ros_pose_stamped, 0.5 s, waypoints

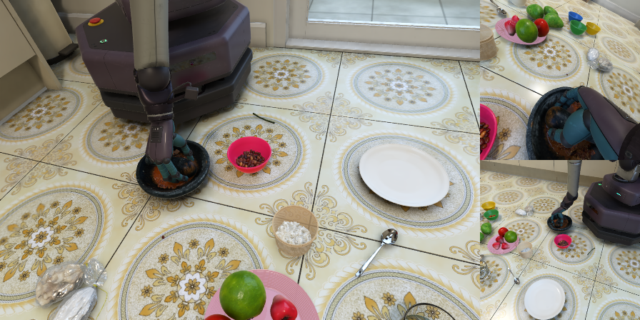R 444 -124 49, 7 30 -95, 68 -71 -18, 40, tips 16 17 125, 25 72 126, 6 72 126, -10 42 58, -21 41 52. Camera 958 -174 592, -63 25 -73, 45 89 -9
pose: {position: {x: 0.4441, y: -0.1238, z: 0.0493}, orientation: {x: -0.921, y: -0.359, z: -0.086, w: 0.129}}
gripper: {position: 0.0403}
thumb: {thumb_x: 0.0159, thumb_y: 0.0170, thumb_z: 0.1246}
index: {index_x: 0.0249, index_y: 0.0723, index_z: 0.1258}
middle: {middle_x: 0.0064, middle_y: 0.0723, middle_z: 0.1260}
ring: {ring_x: -0.0098, ring_y: 0.0420, ring_z: 0.0579}
little: {little_x: -0.0214, little_y: 0.0406, little_z: 0.0521}

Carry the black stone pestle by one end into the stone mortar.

pose: {position: {x: 0.4437, y: -0.1237, z: 0.0494}, orientation: {x: -0.920, y: -0.359, z: -0.086, w: 0.130}}
gripper: {position: 0.0583}
thumb: {thumb_x: 0.0151, thumb_y: 0.0105, thumb_z: 0.1247}
index: {index_x: 0.0239, index_y: 0.0828, index_z: 0.1254}
middle: {middle_x: 0.0063, middle_y: 0.0836, middle_z: 0.1250}
ring: {ring_x: -0.0098, ring_y: 0.0407, ring_z: 0.0663}
little: {little_x: -0.0207, little_y: 0.0394, little_z: 0.0594}
